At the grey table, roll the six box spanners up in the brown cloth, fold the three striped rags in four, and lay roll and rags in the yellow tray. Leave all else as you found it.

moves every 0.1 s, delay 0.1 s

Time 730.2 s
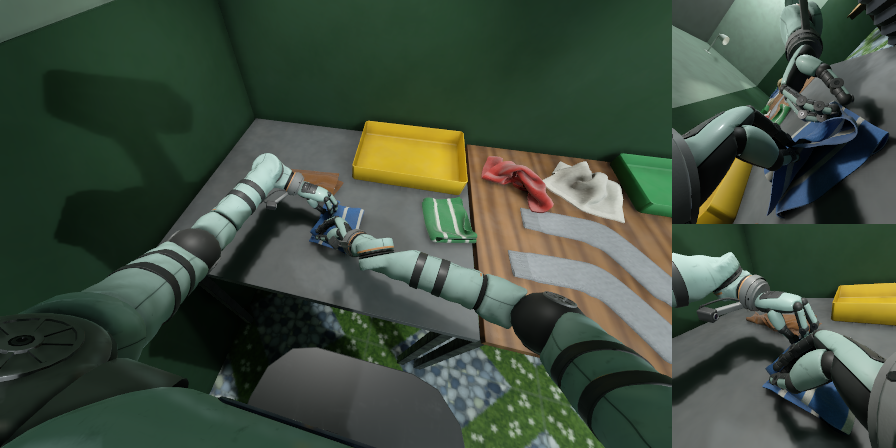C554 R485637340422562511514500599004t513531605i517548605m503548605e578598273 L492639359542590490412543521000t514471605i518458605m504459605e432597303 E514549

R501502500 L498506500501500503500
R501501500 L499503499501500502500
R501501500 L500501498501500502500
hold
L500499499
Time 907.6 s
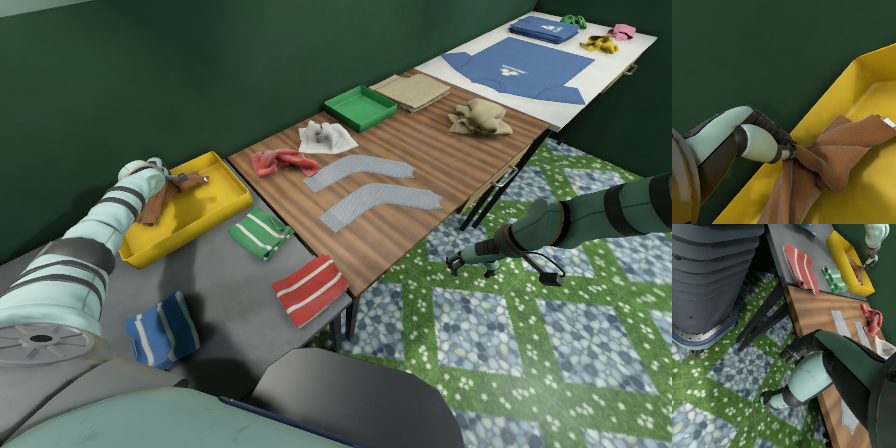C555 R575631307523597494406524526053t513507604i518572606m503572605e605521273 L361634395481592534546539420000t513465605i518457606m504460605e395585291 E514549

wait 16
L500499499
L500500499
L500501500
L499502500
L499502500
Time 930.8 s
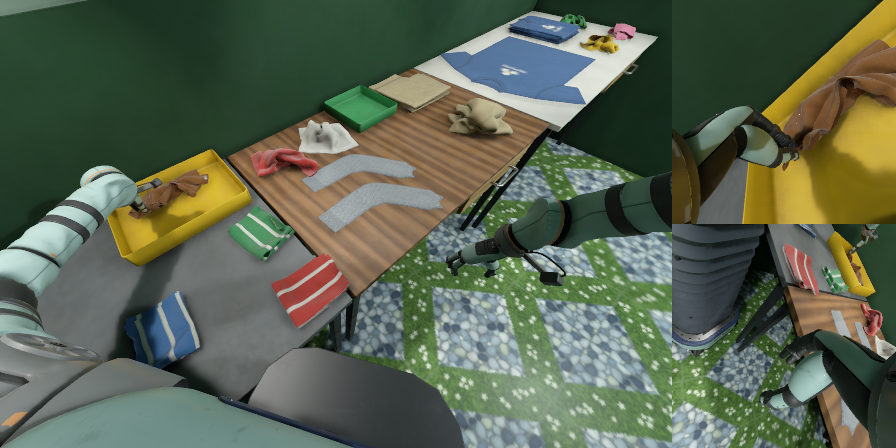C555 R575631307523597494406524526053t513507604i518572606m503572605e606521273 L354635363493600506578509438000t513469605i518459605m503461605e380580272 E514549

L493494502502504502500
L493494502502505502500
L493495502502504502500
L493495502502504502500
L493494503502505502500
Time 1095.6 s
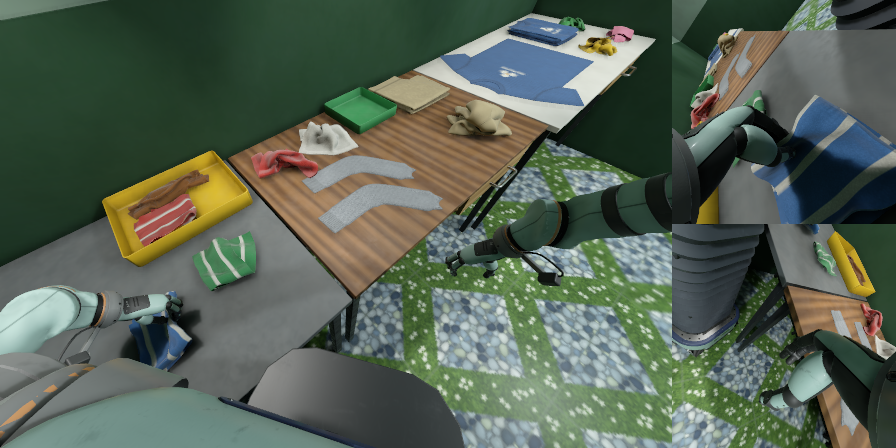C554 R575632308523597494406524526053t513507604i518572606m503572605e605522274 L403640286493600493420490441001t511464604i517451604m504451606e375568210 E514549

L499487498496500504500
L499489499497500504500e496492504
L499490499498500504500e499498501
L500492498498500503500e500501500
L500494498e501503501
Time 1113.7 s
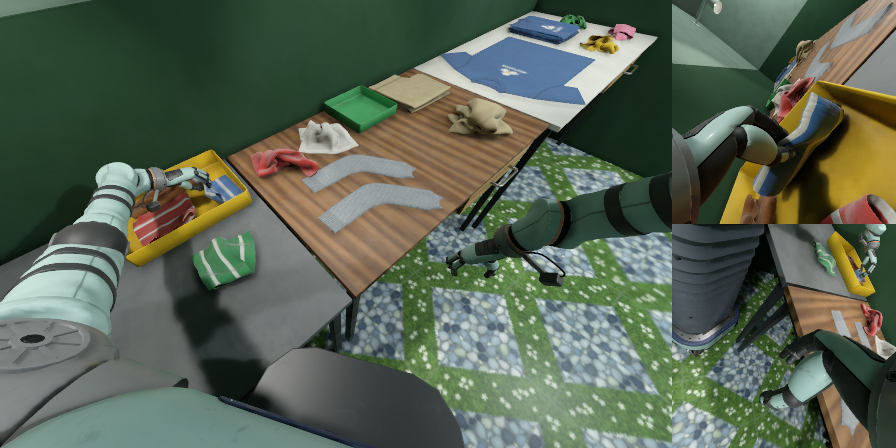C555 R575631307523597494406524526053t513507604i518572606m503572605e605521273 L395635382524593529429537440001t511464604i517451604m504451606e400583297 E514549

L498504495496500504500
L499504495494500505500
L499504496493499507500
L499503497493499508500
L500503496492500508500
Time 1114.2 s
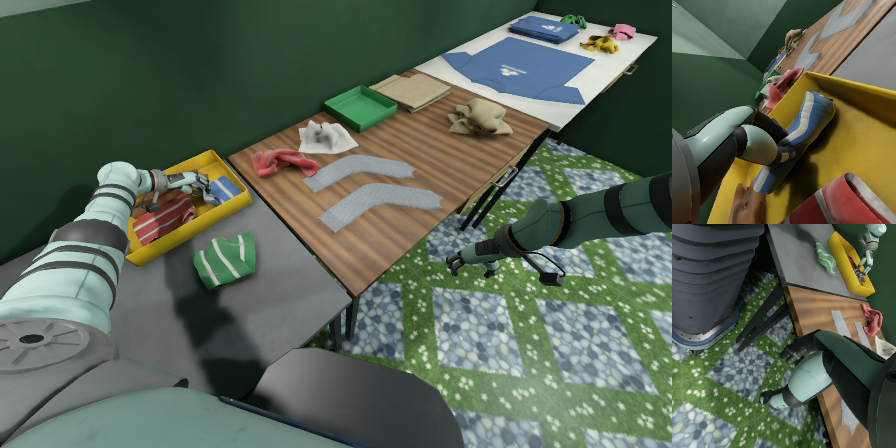C555 R575631307523597494406524526053t513507604i518572606m503572605e605521273 L393640380516597520427525436001t511464604i517451604m504451606e400582297 E514549

L500503497493500507500
L500503497494499506500
L501501497495499505500
L501499497497500503500
L500498498
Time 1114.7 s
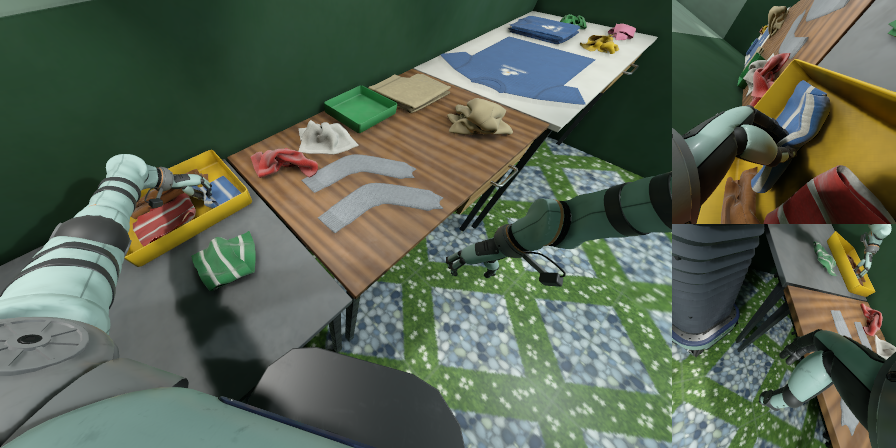C555 R575631307523597494406524526053t513507604i518572606m503572605e605521273 L392643379503600507426507433001t511464604i517451604m504451606e401581299 E514549

hold
hold
L502498498500500501500t501498499i501496502m500496500
Lt500509501i501494502
Lt499512502
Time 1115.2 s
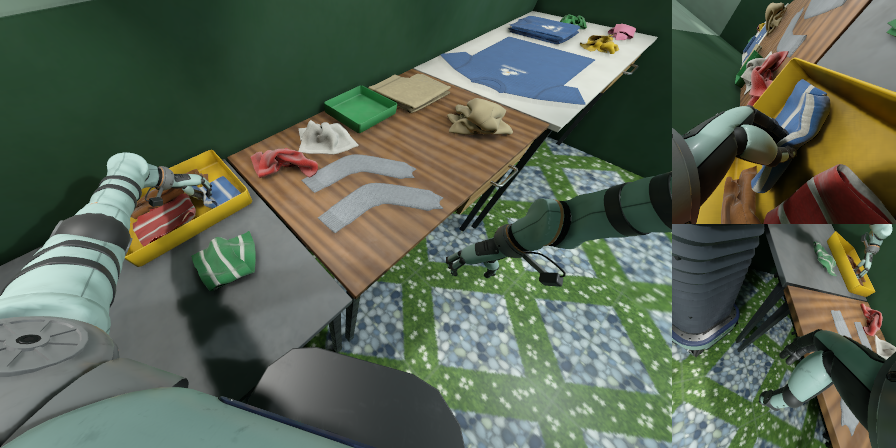C555 R575631307523597494406524526053t513507604i518572606m503572605e605521273 L392643379502600506425506434001t512464604i517451604m504451606e401581299 E514549

Lt499512502
Lt498512501i500499500
Lt498511500
Lt498510500
Lt498510499
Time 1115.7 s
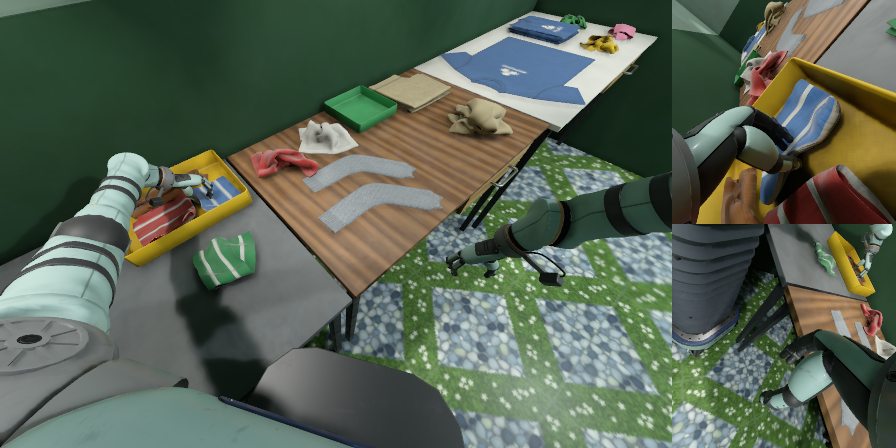C555 R575631307523597494406524526053t513507604i518572606m503572605e605521273 L392643379502600506425505434021t510480606i518445606m504448606e401581299 E514549

Lt499510499
Lt499508499
hold
Lt500502499
hold
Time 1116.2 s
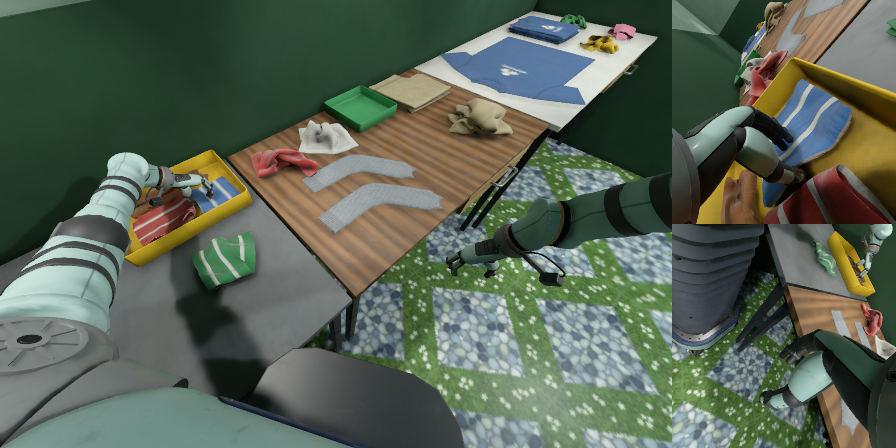C555 R575631307523597494406524526053t513507604i518572606m503572605e605521273 L392643379502600506425505434034t508493605i518445606m504447606e401581299 E514549

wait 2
L501497498
L500495498
L500493498
L501492497
L500491497
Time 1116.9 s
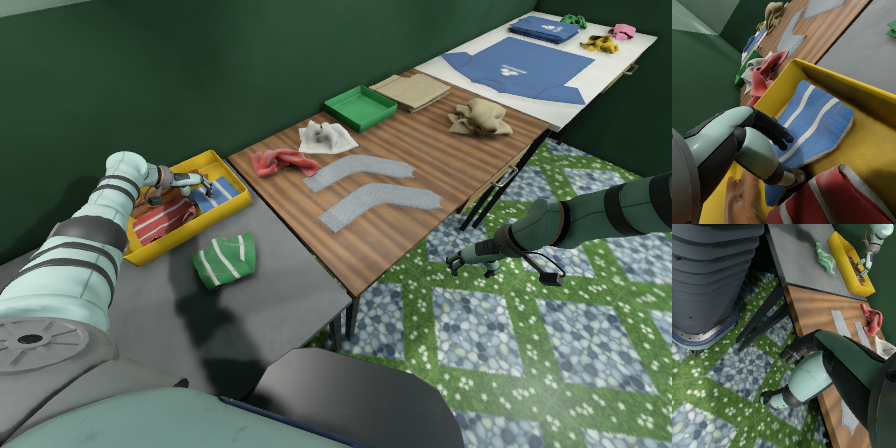C555 R575631307523597494406524526053t513507604i518572606m503572605e605521273 L392642379502600506426505433034t508493604i518445606m504447606e400581298 E514549

L500490497
L500488497
L500486496
L502483495
L503481493
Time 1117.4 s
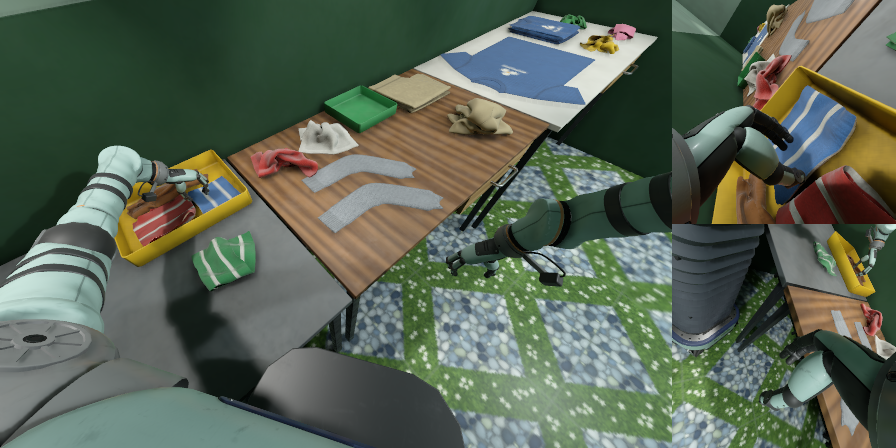C555 R575631307523597494406524526053t513507604i518572606m503572605e605521273 L392636378502600506425505434034t508493604i518445606m504447606e396581295 E514549

L503478492499500500500
L504477491
L505478491e487492490
L504480492500500500500
L503485494
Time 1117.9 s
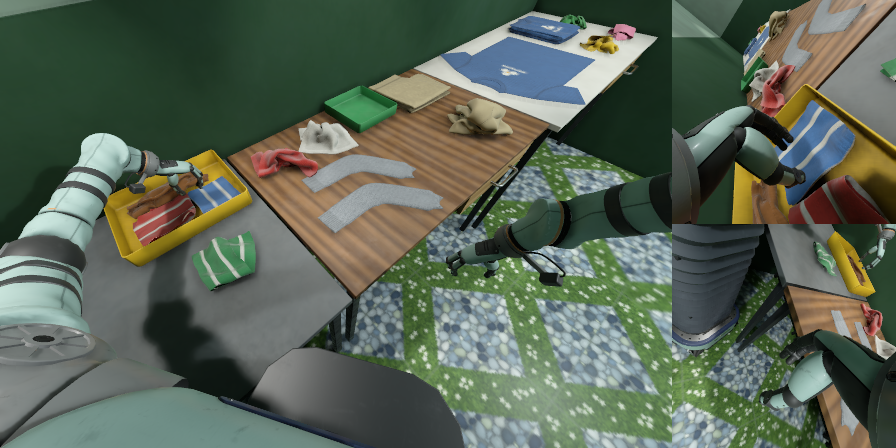C555 R575631307523597494406524526053t513507604i518572606m503572605e605521273 L393626375501600505426504433034t508493604i518445606m504447606e388578288 E514549

L502490496
hold
hold
L501498499
hold
L501498498t505489501i500494500m500491500
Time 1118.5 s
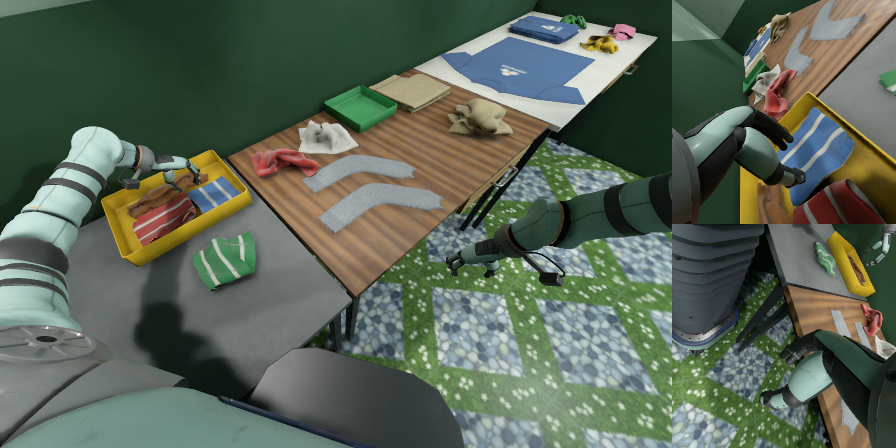C555 R575631307523597494406524526053t513507604i518572606m503572605e605521273 L394622373501600505426504433034t508493604i518445606m504447606e386577286 E514549

L504497495500500501500
L508497490
L514496483499500500500
L519496476
L523496471499500500500
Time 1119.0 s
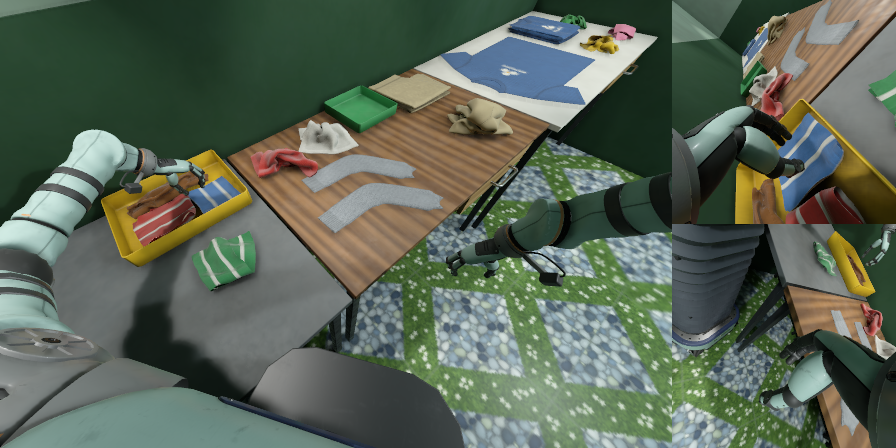C555 R575631307523597494406524526053t513507604i518572606m503572605e605521272 L400621366500600504426503433031t513483605i518440606m504439606e381576278 E514549

L526496468498500500500
L528495467498500499500
L527495468498500499500
L526497469
L526498469498500499500
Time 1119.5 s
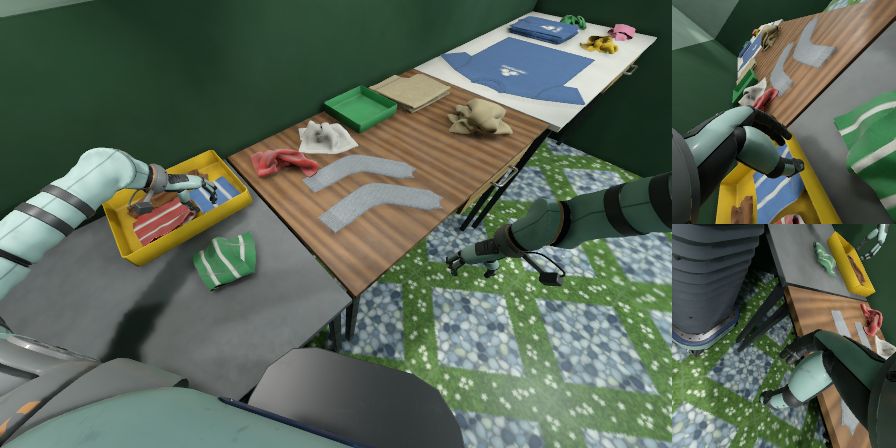C555 R575631307523597494406524526053t513507604i518572606m503572605e605521273 L413620351500600502426501433031t513483605i518439606m504439606e375573267 E514549

L525500470
L522503473498500499500
L520506475
L519507476499499499500
L519508476499498499500
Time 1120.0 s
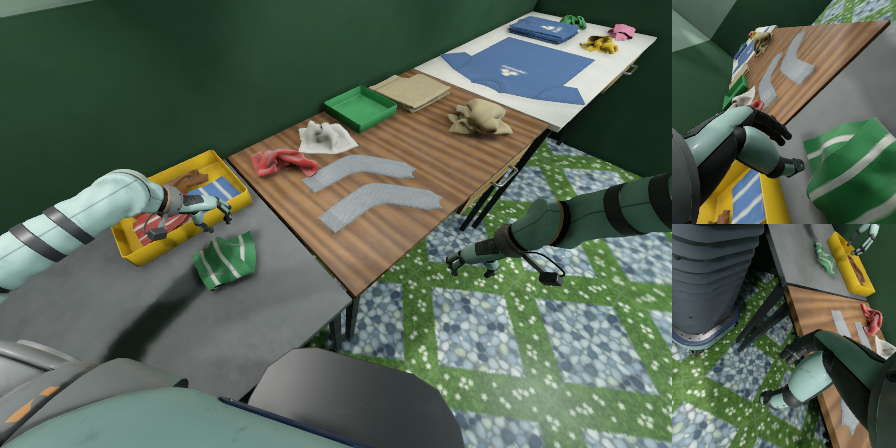C555 R575631307523597494406524526053t513507604i518572606m503572605e605521273 L425622336501600499426500432031t513483605i518439606m504439606e372571259 E514549

L519509476499499499500
L518509477499499498500
L518508478499499498500
L517507479499499499500e503512491
L515507481499499499500
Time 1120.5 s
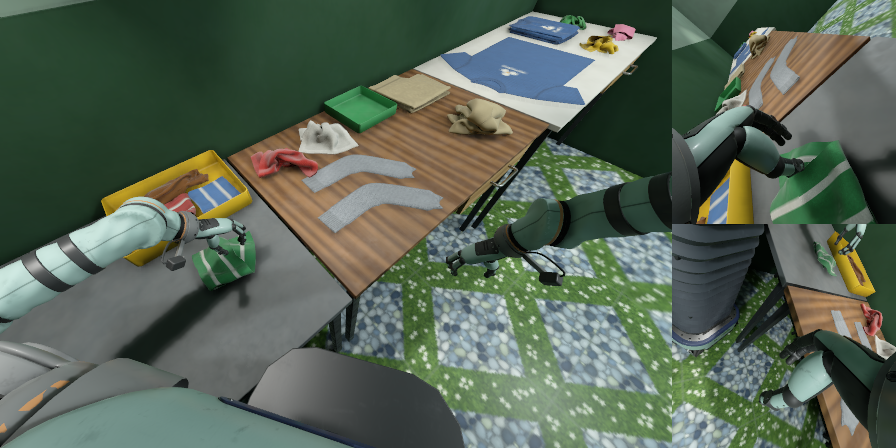C555 R575631307523597494406524526053t513507604i518572606m503572605e605521273 L436628323504600498428501430031t513483605i518439606m504439606e372576252 E514549

L511505486499499499500
L507502491
L503500495
hold
hold
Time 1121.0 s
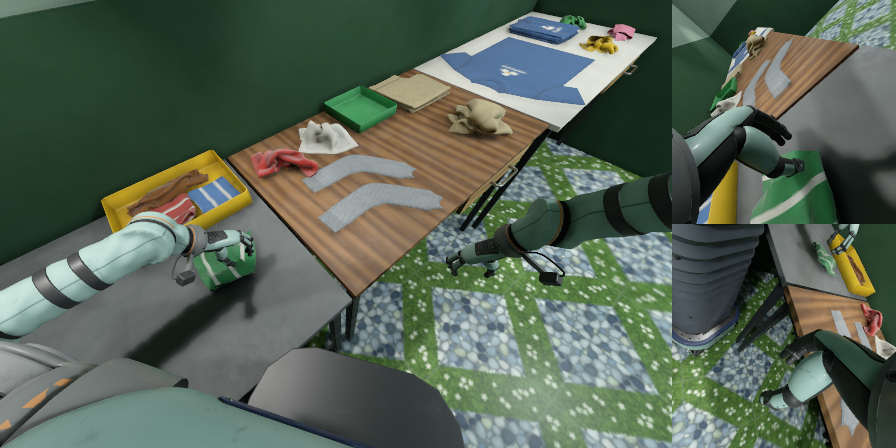C555 R575631307523597494406524526053t513507604i518572606m503572605e605521273 L439630319504600497429501430031t513483605i518439606m504439606e373578250 E514549

hold
hold
L500499499
L500500499
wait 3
L501500499
L501503499500500501500
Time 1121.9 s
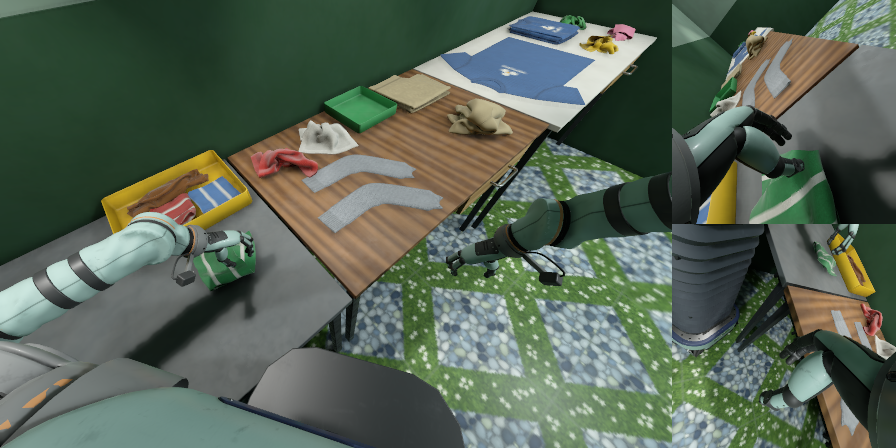C555 R575631307523597494406524526053t513507604i518572606m503572605e605521273 L439631319505600497429501430031t513483605i518439606m504439606e373579250 E514549

L501507499
L502510499501500501500
L503513499
L504514499502500501500
L503513498
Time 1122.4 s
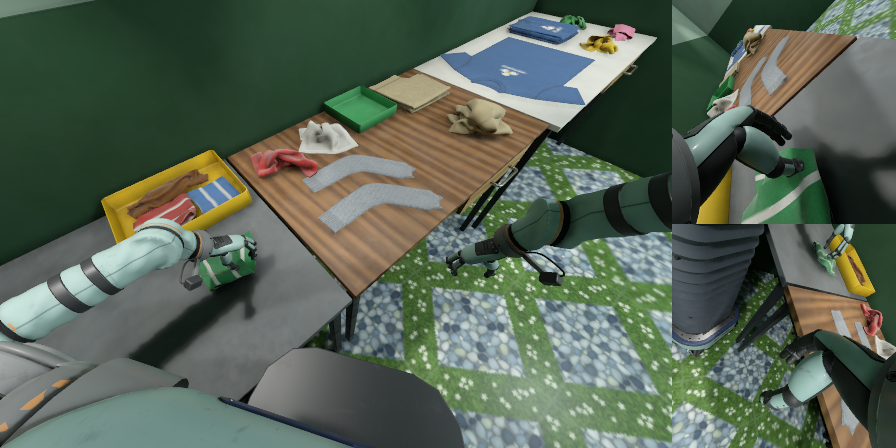C555 R575631307523597494406524526053t513507604i518572606m503572605e605521273 L440636319503600497429500429031t513483605i518439606m504439606e374582249 E514549

L502512498501500501500
L502510498
L502508499
L501506499
L500505499
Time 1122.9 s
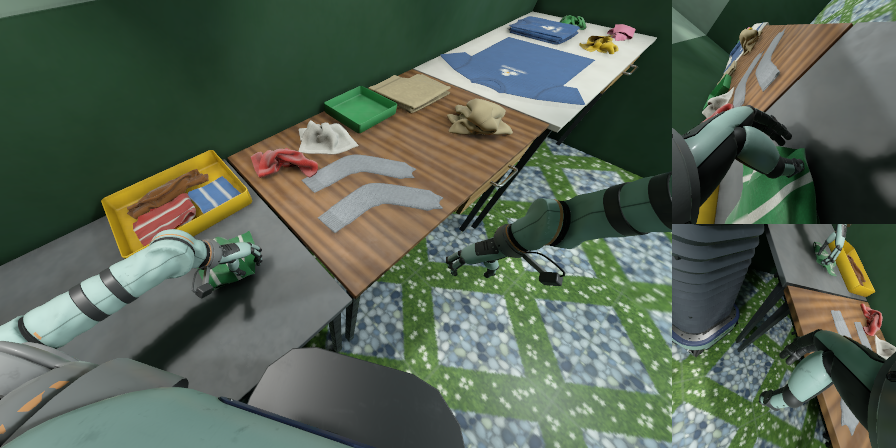C555 R575631307523597494406524526053t513507604i518572606m503572605e605521273 L441643318502600499429500430031t513483605i518439606m504439606e377587248 E514549

L500504499
L500503499
L500502499
L500501499
hold
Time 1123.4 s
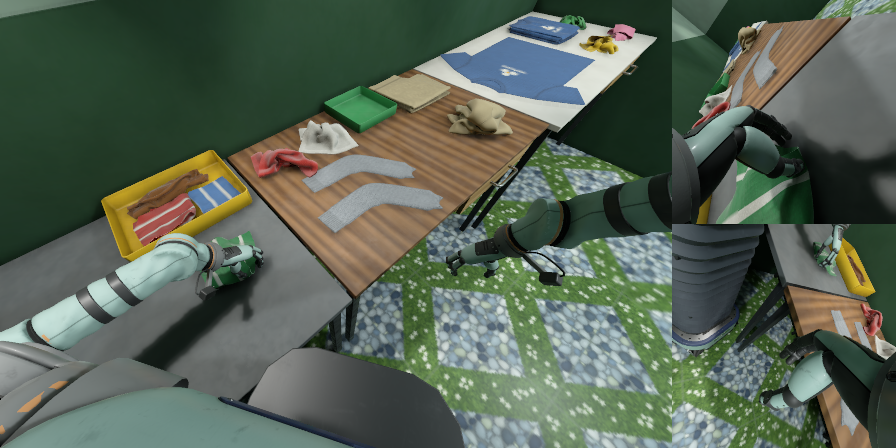C555 R575631307523597494406524526053t513507604i518572606m503572605e605521273 L441646318502600499429500430031t513483605i518439606m504439606e378589247 E514549

hold
Lt500500499
Lt500493500i500507500m500506500
L500499499t500494500
L499499498i500507500m500506500
Lt500495500i500507500m500506500
L499499498t500495500i500507500m500506500
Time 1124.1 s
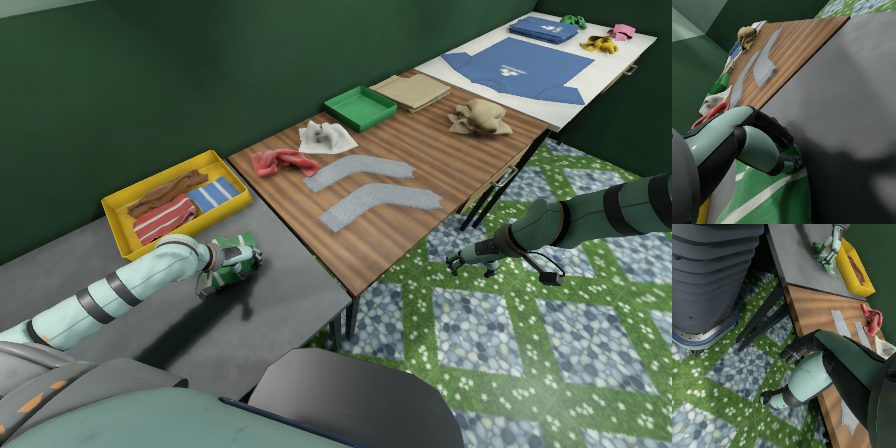C555 R575631307523597494406524526053t513507604i518572606m503572605e605521273 L441646318502600499429500430020t513478605i518446606m504444606e378589247 E514549

Lt500494499i500507499m500506499
L499499498t500494499i500508499m500506499
Lt500494500m500506500
L499499498i500505499m500505500
Lt500496500i499505499m500505500
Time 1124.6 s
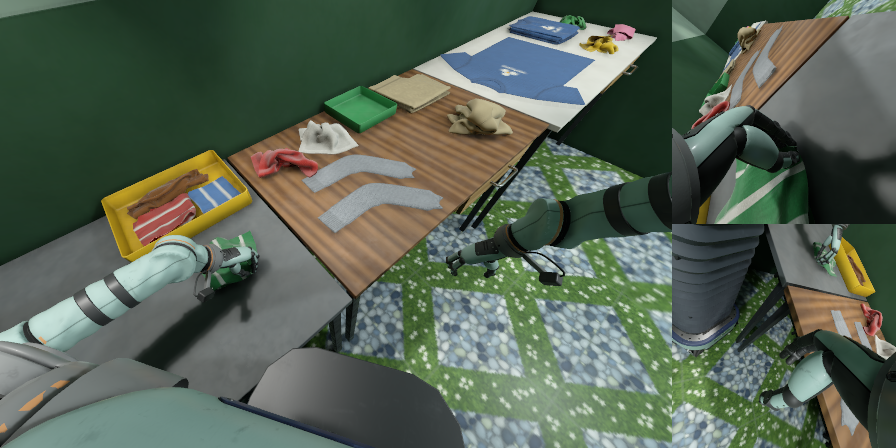C555 R575632307523597494406524526053t513507604i518572606m503572605e605521273 L440646318502600499429500430004t513471604i518456606m504453605e378588247 E514549

L499499498t500494500m500506500
Lt500493500i499505499m500505500
Lt500492499m500506499
Lt501486495i499509496m500506497
Lt502475490i498516493m500509495
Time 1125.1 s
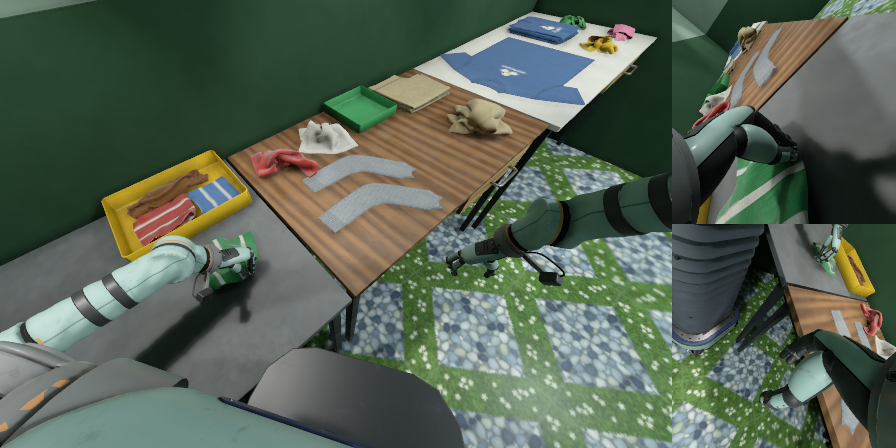C555 R575632307523597494406524526053t513507604i518572606m503572605e605521273 L440646317502600499429500430000t512469606i518458606m504458607e377588246 E514549

Lt504468484i497520489m501512493
hold
Li497518490
hold
L500500499
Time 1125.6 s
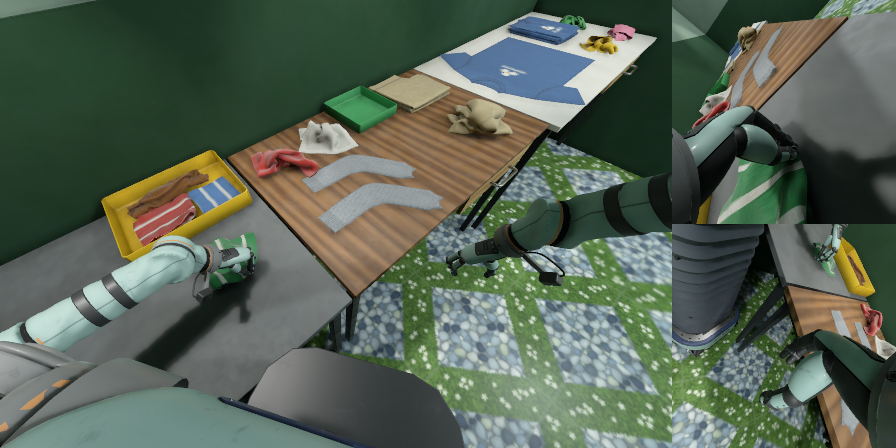C555 R575631307523597494406524526053t513507604i518572606m503572605e605521273 L440646317502600499429500430000t512467605i518460605m503460606e377588246 E514549

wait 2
L500499499
L499498499e501503498
L499496498
L499493498
L499492498
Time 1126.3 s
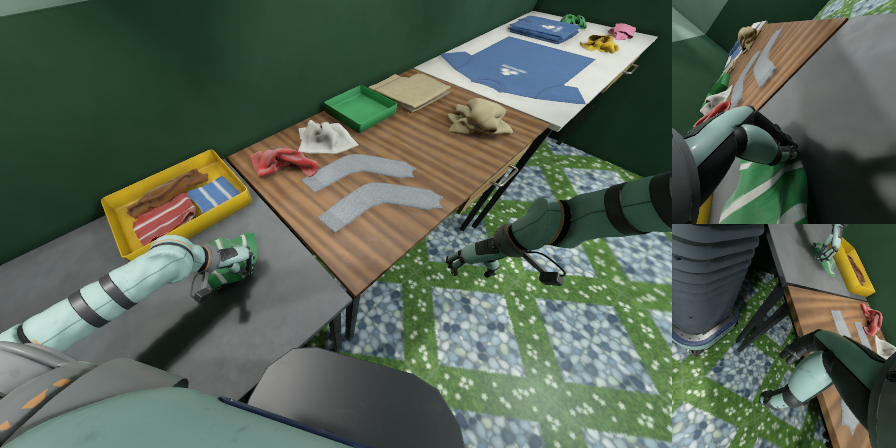C555 R575631307523597494406524526053t513507604i518572606m503572605e605521273 L439645317502600499429500430000t512466605i518460605m503460606e377588245 E514549

L498491498
L497489497
L497488496
L496487496
L495486495
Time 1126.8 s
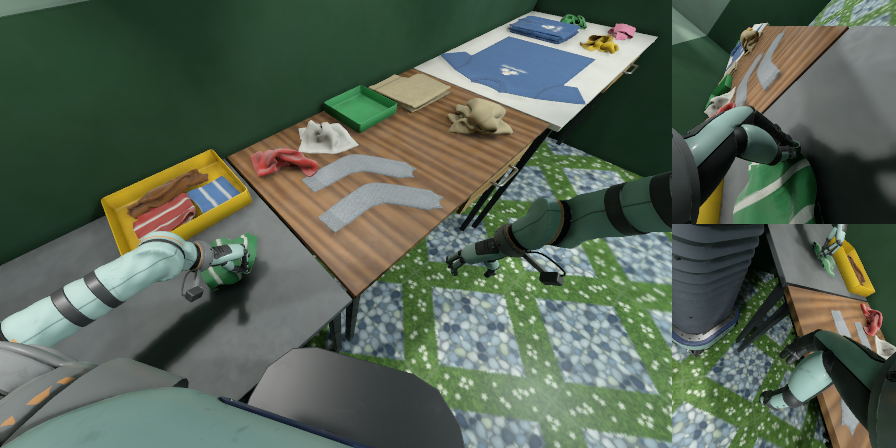C555 R575631307523597494406524526053t513507604i518572606m503572605e605521273 L438639315502600499429500430000t512465605i518460605m503460606e374583245 E514549

L495486495
L496487495
L496487496
L497489496
L498492497
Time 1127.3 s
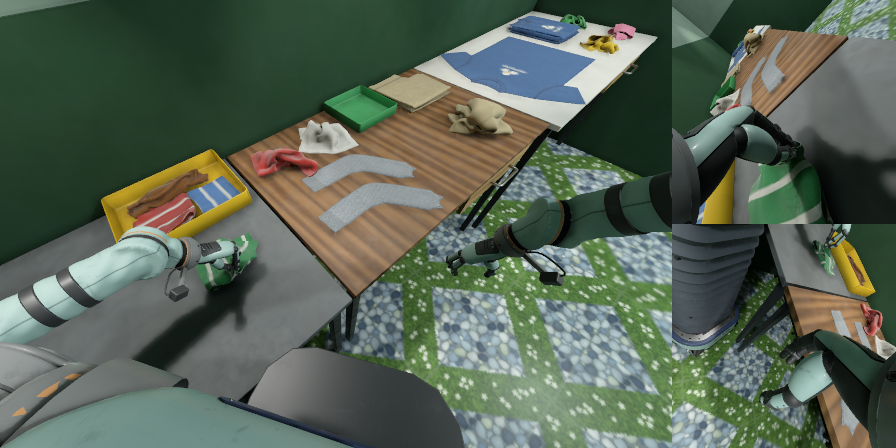C555 R575631307523597494406524526053t513507604i518572606m503572605e605521273 L435633314502600499429501430000t512465605i518460605m503461605e372577243 E514549

L498494498
hold
hold
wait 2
L499497497
L497495496501500500500
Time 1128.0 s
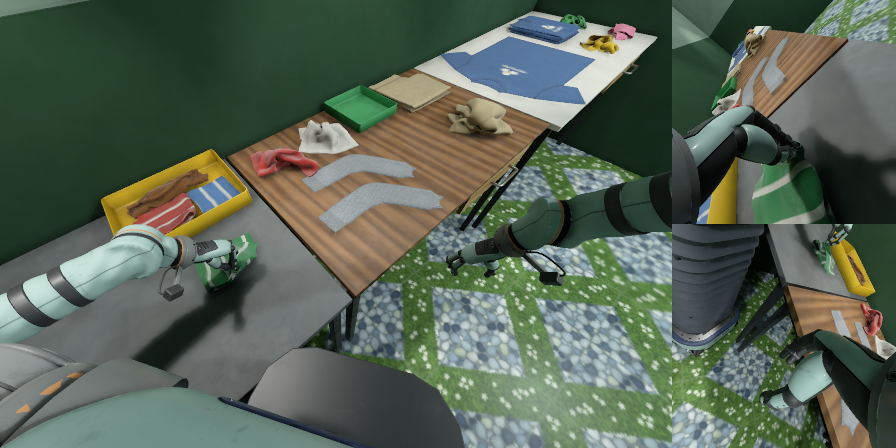C555 R575631307523597494406524526053t513507604i518572606m503572605e605521273 L435631313502600499429500430000t512465605i518460605m503461605e371575243 E514549

L494492495501500499500
L491489493501500498500
L489487491502500498500
L489486491502501497500
L488486490502501497500e499489482
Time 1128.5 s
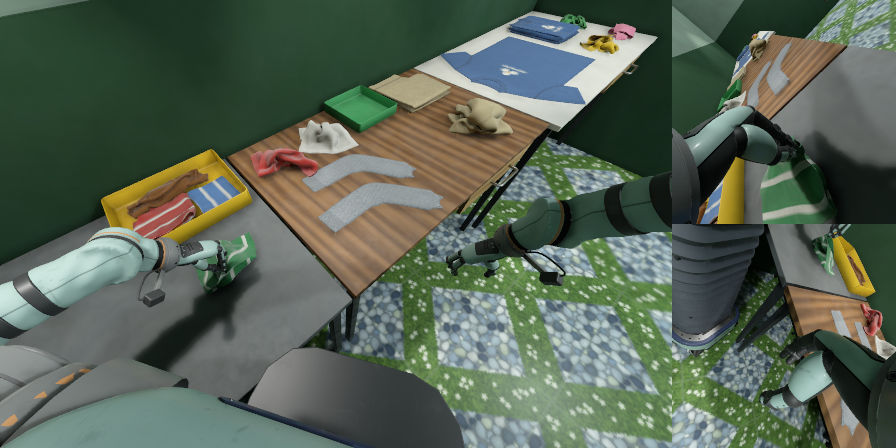C555 R575631307523597494406524526053t513507604i518572606m503572605e605521273 L430626310505600501429504430000t512465605i518460605m503461605e369569237 E514549

L488486490502500498500e500491480
L488488490502500498500e501492481
L487490489502501497500e502493480
L486493488502501497500e504498477
L485495488502501497500
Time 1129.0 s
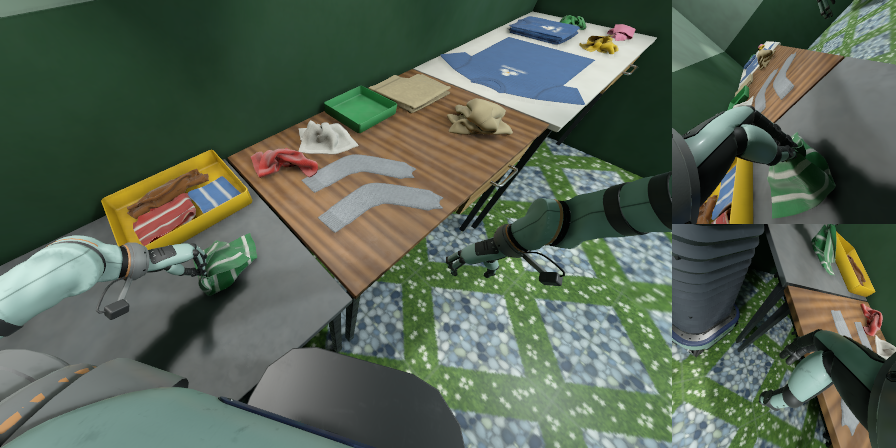C555 R575631307523597494406524526053t513507604i518572606m503572605e605521273 L423621305510599505428511431000t511465605i518461605m503461605e369564226 E514549

L485496487502501496500
L486497486503501496500
L486498486503501497500
L486499486502501497500t505472486
L486502486502501496500
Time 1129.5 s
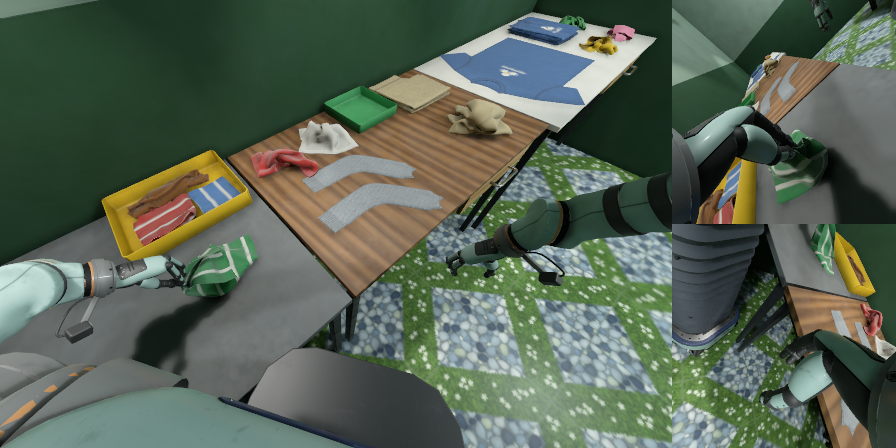C555 R575632307523597494406524526053t513507604i518572606m503572605e605521273 L414620298518598510428520434000t511465605i518461605m503461605e375566210 E514549

L487504487502500496500
L488506487502500497500
L488508487502500498500
L488509487501500498500
L489509487501500497500
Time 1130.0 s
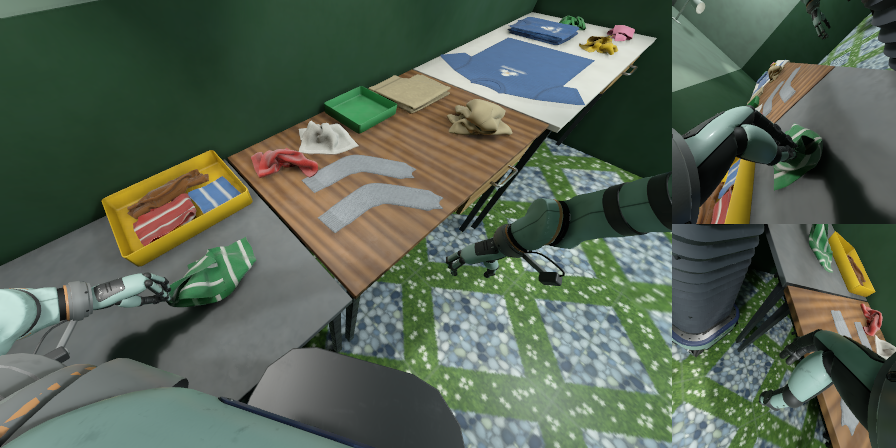C555 R575632308523597494406524526053t513507604i518572606m503572605e605522273 L408624292523596513429526434000t511465605i518461604m503461605e380570203 E514549

L489508488502500497500
L489508488502500498500
L490509489
L492510490500500499500
L494510491
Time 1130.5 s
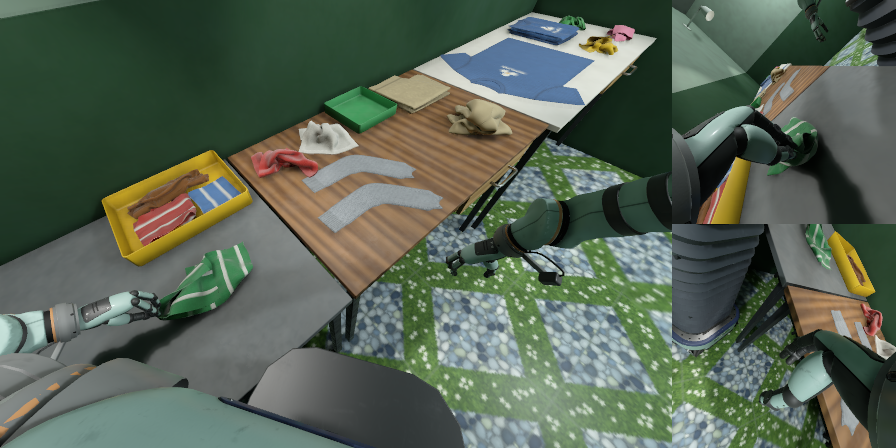C555 R575632308523597494406524526053t513507604i518572606m503572605e605522273 L402629286527595516430531435000t511465605i518461604m503461605e385575198 E514549

L494510491
L494511492
L495511492
L495510492
L494509492
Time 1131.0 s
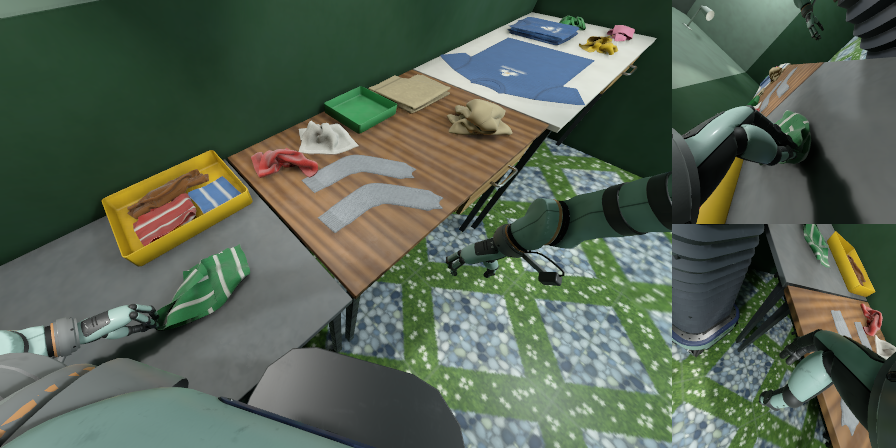C555 R575632308523597494406524526053t513507604i518572606m503572605e605522273 L398636282528595516431531435000t511465605i518461604m503461605e387578197 E514549

L495509493
L496508494
L497505495
L498503496
hold
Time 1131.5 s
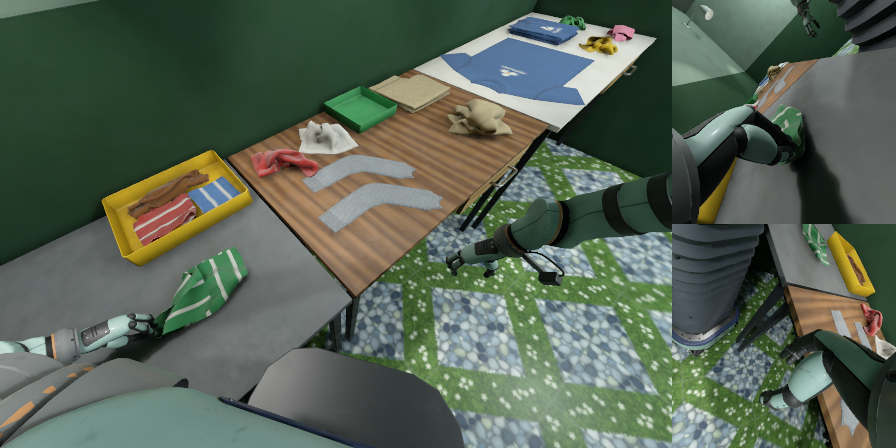C555 R575632308523597494406524526053t513507604i518572606m503572605e605522273 L396641279528595516431531435000t511465605i518461604m503461605e389580196 E514549

hold
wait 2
L500499499499500501500
L500500499499500502500
L500502499498500504500
L501503499496500506500
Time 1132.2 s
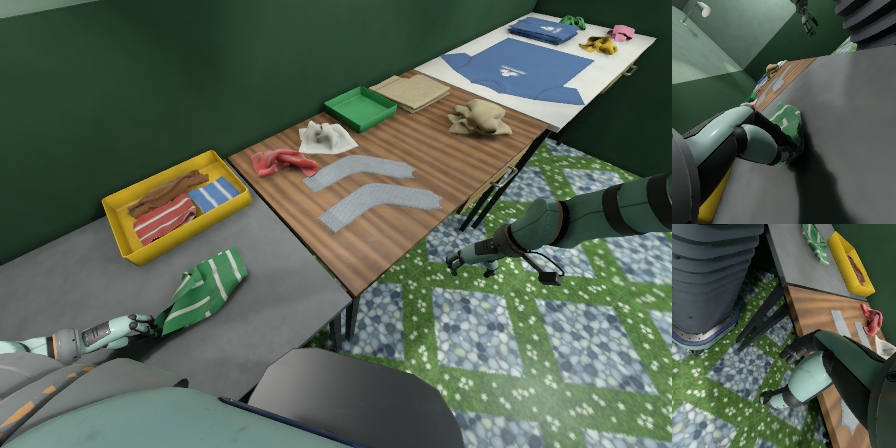C555 R575632308523597494406524526053t513507604i518572606m503572605e605522274 L395642279526595515430529435000t511465605i518461604m503461605e389580196 E514549

L501503499495500507500
L500503499495501506500
L500502499496501505500
L501501499498500503500
hold
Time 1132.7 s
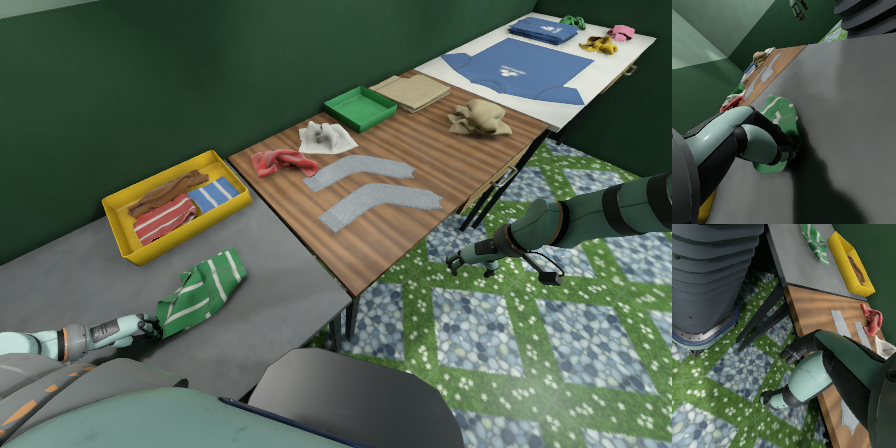C555 R575632308523597494406524526053t513507604i518572606m503572605e605522274 L395644278516599506427516434000t511465605i518461605m503461605e386577198 E514549

L500498499500500501500
L500498499
hold
Lt502486494i499505498m501496500
Lt499509500i499494501m501493500
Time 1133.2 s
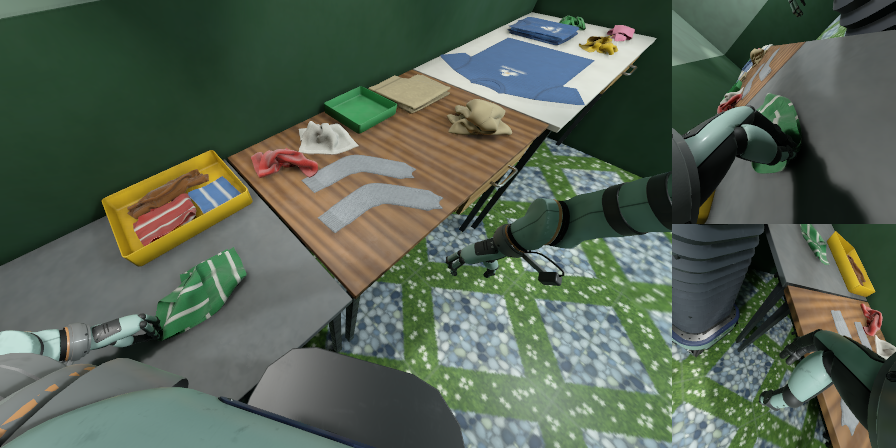C555 R575632308523597494406524526053t513507604i518572606m503572605e605522274 L395645278514599506427514433000t511465605i518461605m503461605e386577198 E514549

hold
Lt499511500i499494501m500493500
Lt499513500i500494501m500493500
Lt498513500i500494501m500493501
Li500494500
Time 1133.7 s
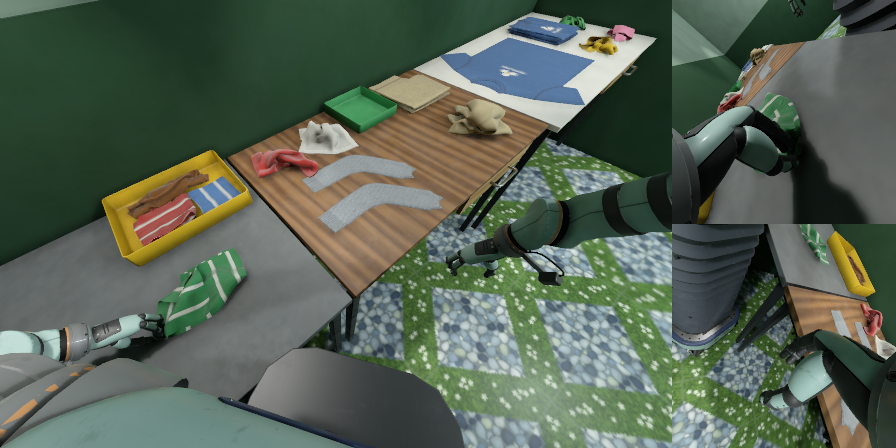C555 R575632308523597494406524526053t513507604i518572606m503572605e605522273 L395645278514599506427514433014t509479605i517453606m504450605e386577197 E514549

Li500494500m500497500
Li500494500
Li500494500
Li500494499
Li500494499
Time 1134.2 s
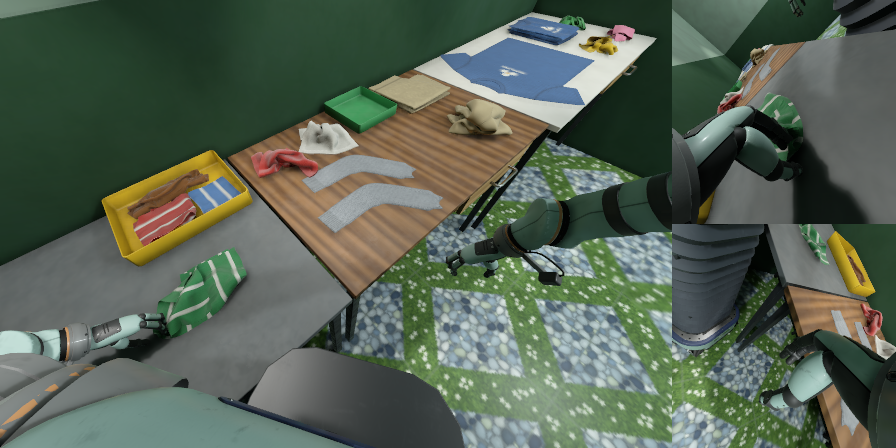C555 R575632308523597494406524526053t513507604i518572606m503572605e605522273 L395645278514599506427514433028t508486605i517444606m504446605e386577197 E514549

Li501494499
Li501496500
L500498499
L500497499
L500494499
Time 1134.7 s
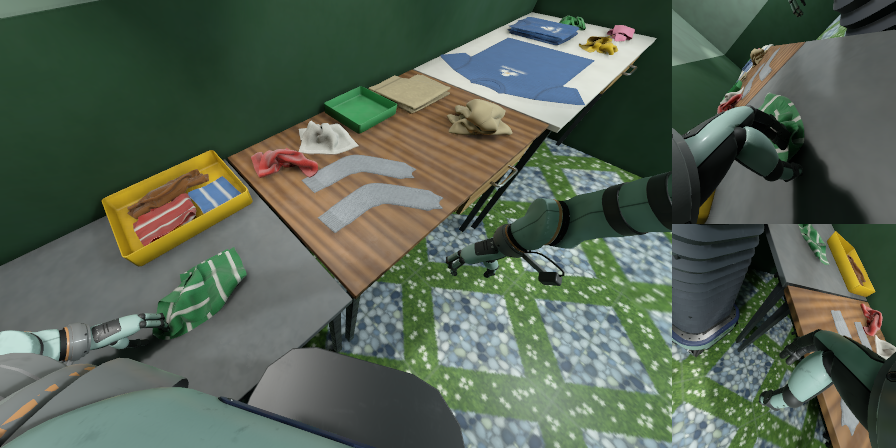C555 R575632308523597494406524526053t513507604i518572606m503572605e605522273 L395644278514599506427514433031t508486605i518438605m504446605e386577197 E514549

L500492498499500501500
L500490498
L500489499
L500489499499500501500
L499489498
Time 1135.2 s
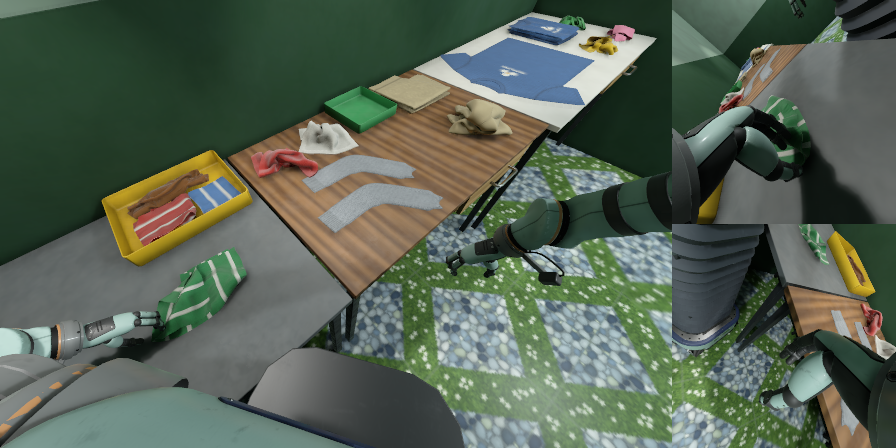C555 R575632308523597494406524526053t513507604i518572606m503572605e605522273 L395640278513599504427512433031t508486605i518438605m504446605e385574197 E514549

L499487500499498501500
L499484502499494502500e504498493
L498481503499491503500e508502490
L497479505499489503500e507501491
L497477506499487503500e507501492
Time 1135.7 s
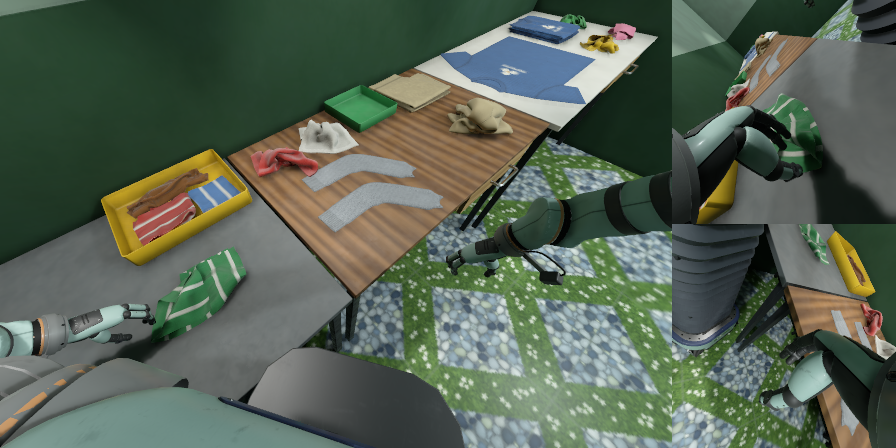C555 R575631307523597494406524526053t513507604i518572606m503572605e605521273 L394632279508600503434508426031t508486605i518438605m504446605e386570194 E514549

L497477507498486503500e506502493
L497479506498487503500e504501495
L497481506499488503500e504503496
L498485504499490503500e504505498
L499489502499494502500e503506500
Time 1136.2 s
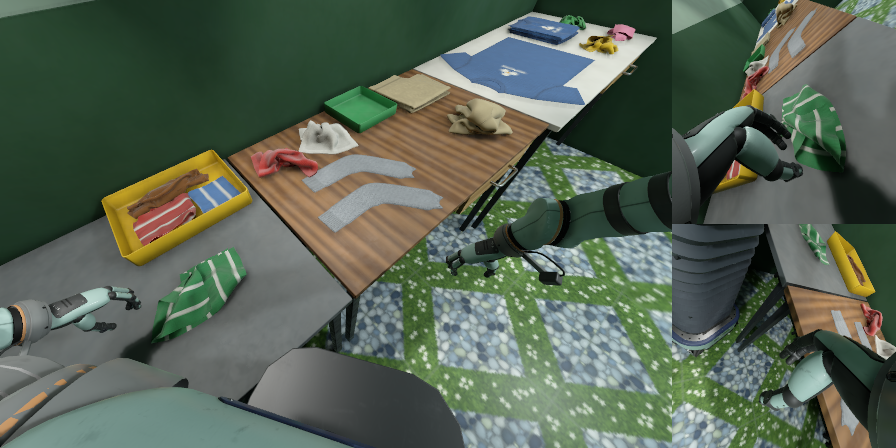C555 R575631308523597494406524526053t513507604i518572606m503572605e605521273 L392621283502600501454502411031t508486605i518438605m504446605e388571192 E514549

L500493501500497501500
hold
hold
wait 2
L501499500 B500500501
L501499501 B500500502
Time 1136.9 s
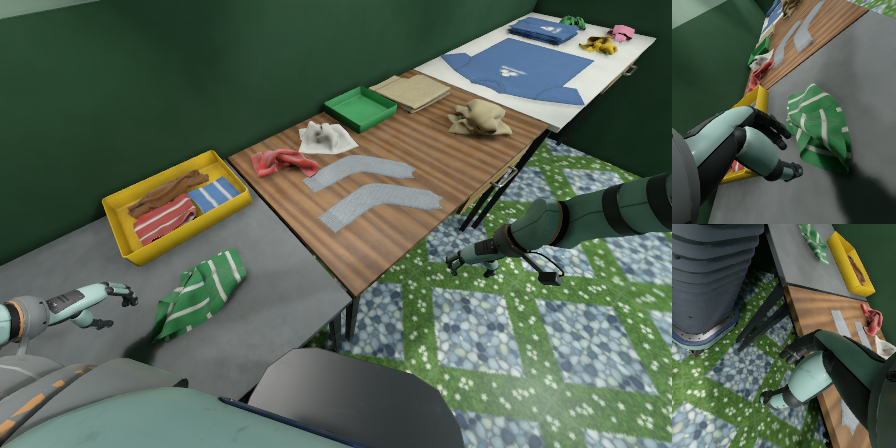C555 R575632308523597494406524526053t513507604i518572606m503572605e605522274 L391620284500600500458501409031t508486605i518438605m504446605e389573192 E514549

L501498501500501500500 B500500503
L502498502 B500500504
L503498503500501500500 B500500505
L503498504500501500500 B500500507
L504499504500502500500 B500500508
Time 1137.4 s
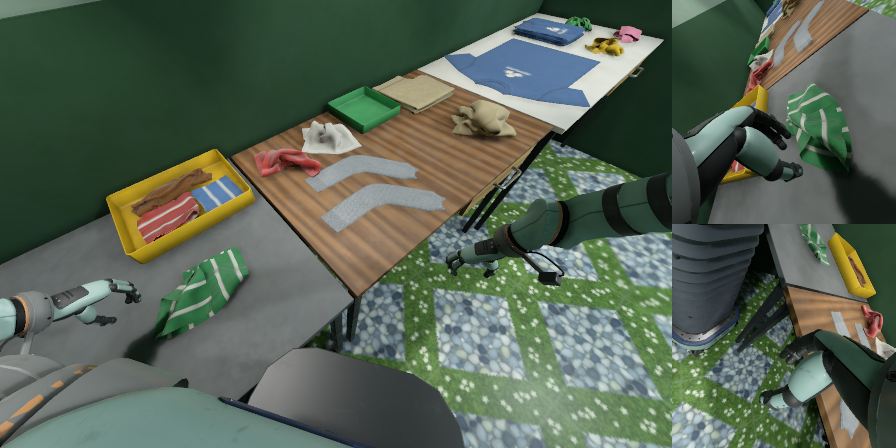C555 R575632308523597494406524525053t513507604i518572606m503572605e605522274 L392619285500600500456500410031t508486605i518438605m504446605e388573193 E514549

L504499505 B500500508
L504498505500502500500 B500500509
L505498506500502500500 B500500510
L506498507500502500500 B500500511
L507498508501502500500 B500500512
